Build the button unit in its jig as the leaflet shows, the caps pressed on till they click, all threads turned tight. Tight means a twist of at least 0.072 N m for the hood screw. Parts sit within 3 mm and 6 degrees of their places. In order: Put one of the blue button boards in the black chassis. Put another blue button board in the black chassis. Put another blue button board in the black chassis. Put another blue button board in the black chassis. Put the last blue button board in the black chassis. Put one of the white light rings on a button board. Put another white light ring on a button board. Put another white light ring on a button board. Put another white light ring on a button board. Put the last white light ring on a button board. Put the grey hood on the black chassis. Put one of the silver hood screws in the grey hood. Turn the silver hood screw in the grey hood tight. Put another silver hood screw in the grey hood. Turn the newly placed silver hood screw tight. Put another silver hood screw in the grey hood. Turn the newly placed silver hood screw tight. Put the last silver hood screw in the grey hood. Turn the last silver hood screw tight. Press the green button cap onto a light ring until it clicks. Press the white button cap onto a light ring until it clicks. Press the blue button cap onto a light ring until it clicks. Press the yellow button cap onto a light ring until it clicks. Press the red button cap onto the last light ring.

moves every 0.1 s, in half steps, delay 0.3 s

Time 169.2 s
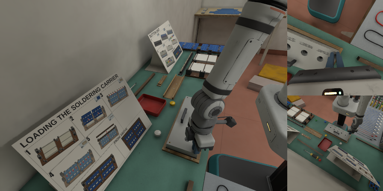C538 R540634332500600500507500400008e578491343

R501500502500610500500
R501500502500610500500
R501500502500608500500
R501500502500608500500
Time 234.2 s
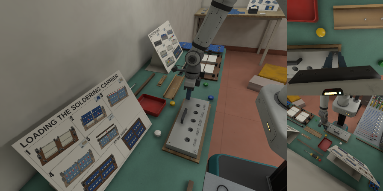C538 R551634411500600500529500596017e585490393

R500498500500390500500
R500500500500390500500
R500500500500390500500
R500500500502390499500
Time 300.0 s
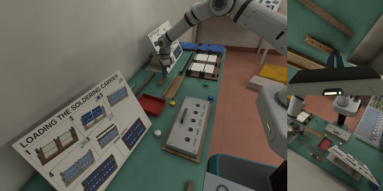C538 R527639481500600500484500599007e578525427

R525454453500478500500
R537478437499466498500
R541494430499464498500
R543498426500464500500
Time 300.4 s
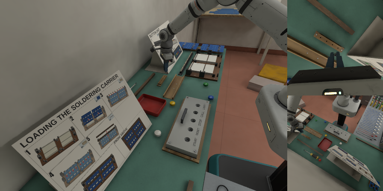C538 R529626477500600501478499597007e581515423

R545500425500462500500
R546500423499462498500
R545500425499462498500
R545500425499462498500
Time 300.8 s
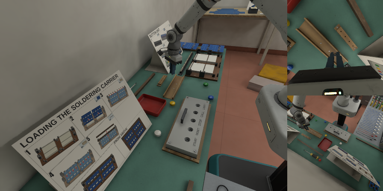C538 R538625461500600501452499588007e586503415

R545500425500462500500
R545500425500464500500
R545498425499464498500
R545498425499462498500
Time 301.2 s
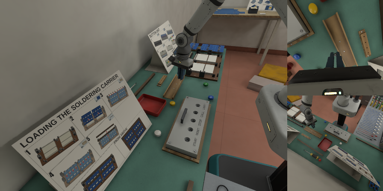C538 R548625445500600501429500570007e590494407

R545500425500462500500
R545500425500464500500
R544500423497464500500
R545500425497462500500
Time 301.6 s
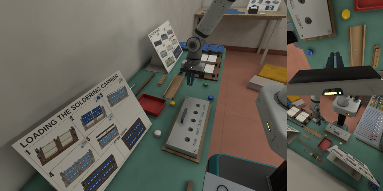C538 R558625428500600501412500547007e594486399

R544500427500464500500
R542502431500466500500
R531506444499472498500
R523510459499480498500
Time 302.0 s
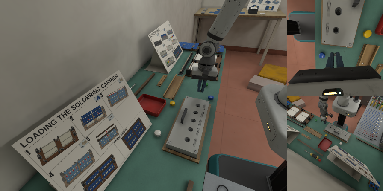C538 R568625411500600500402500520007e597481392

R512516479
R504518492500490500500
R500512500500454500500
R500504500500414500500
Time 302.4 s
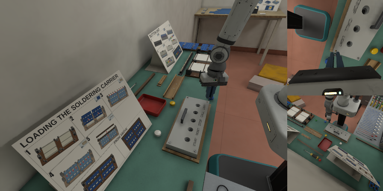C538 R574627400500600500400500502007e598479386

R500500500500396500500
R500498500500400500500
R498498501500438500500
R500500500500478500500
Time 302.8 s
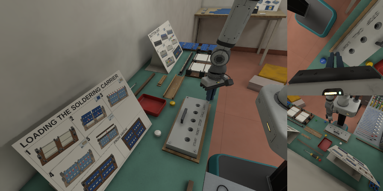C538 R574629400500600501409500459007e596480387

R500500500
hold
hold
hold
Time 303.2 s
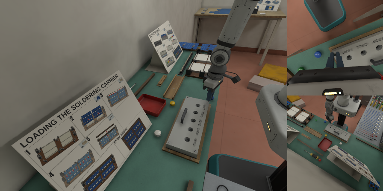C538 R574629400500600501431501428007e596480387

hold
R498500501
R497502502
R497504502
R497506502
R497506502
R498508501
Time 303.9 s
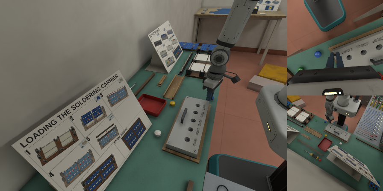C538 R574629400500600501431501428007e596481387

R500508500
R500510500
R500510500
R502510499
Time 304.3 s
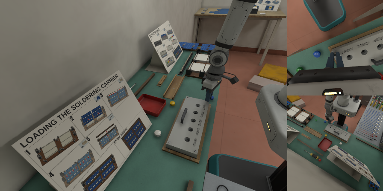C538 R573630401500600501431501428007e594482388

R502508499
R500500500
hold
hold
